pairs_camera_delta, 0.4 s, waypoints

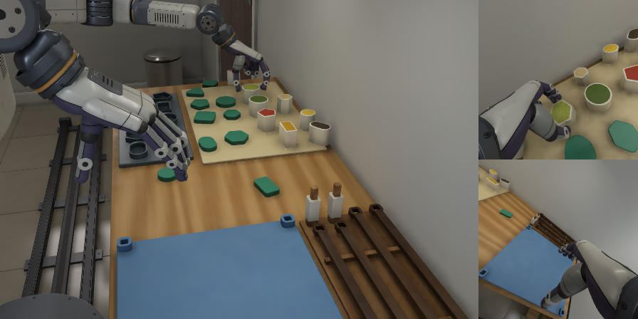R -134 11 588, 1 86 51, 98 -11 18, 96, tips 15 -12 123, 21 106 124, 4 106 125, -13 107 122, -28 104 102. L 34 -215 1392, 5 94 33, -97 12 -19, 60, tips 15 -9 124, 24 -84 125, 7 -84 125, -10 -40 66, -22 -39 59. Base. Camera 582, -1 -86 -51

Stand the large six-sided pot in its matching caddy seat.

R: position x=+0 y=+0 z=+0 | L: position x=-1 y=+6 z=+2 rotation rx=+0.0 ry=+0.0 rz=-0.1 grip=-5 thumb thumb_x=+0 thumb_y=-3 thumb_z=+0 index index_x=+0 index_y=+3 index_z=+0 middle middle_x=+0 middle_y=+3 middle_z=-1 ring ring_x=+0 ring_y=+0 ring_z=+1 little little_x=+0 little_y=-1 little_z=+0 | base forward=+0 left=+0 turn_left=+0.0
